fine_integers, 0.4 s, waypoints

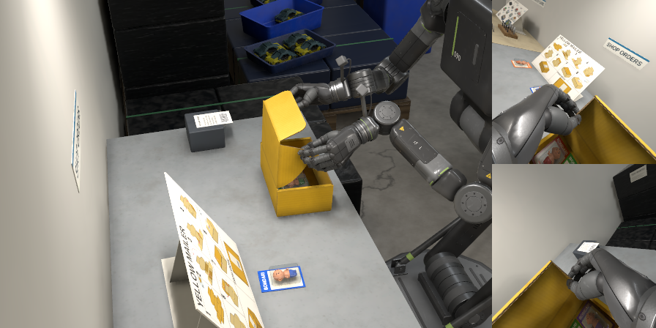R 512 -134 197, 82 42 -39, 45 -89 0, 0, tips 17 41 123, 20 57 125, 4 56 124, -13 55 120, -28 56 109. L 513 74 196, 83 -41 -38, -45 -89 -1, 0, tips 17 -42 123, 20 -58 125, 4 -57 125, -12 -53 120, -27 -56 109. Base. Camera 842 1338 1085, -11 -81 -58, -98 17 -5
51226,-13388,19655,-23523,-5663,-15670,7,1744,4136,12273,2035,5705,12476,415,5581,12382,-1255,5521,12043,-2794,5557,10906,51307,7370,19628,23548,-5673,15778,47,1743,-4223,12283,1969,-5837,12488,407,-5702,12461,-1209,-5324,12024,-2697,-5609,10923,0,0,0

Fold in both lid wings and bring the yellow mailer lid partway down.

51203,-12438,19524,-23573,-5354,-15874,0,1628,5876,11559,2033,4513,12048,417,5466,12382,-1254,5502,12035,-2785,5638,10907,51195,6358,19465,23544,-5416,15942,0,1545,-5998,11496,1979,-4640,12055,446,-5349,12310,-1209,-5306,12016,-2710,-5686,10924,12,-3,-1
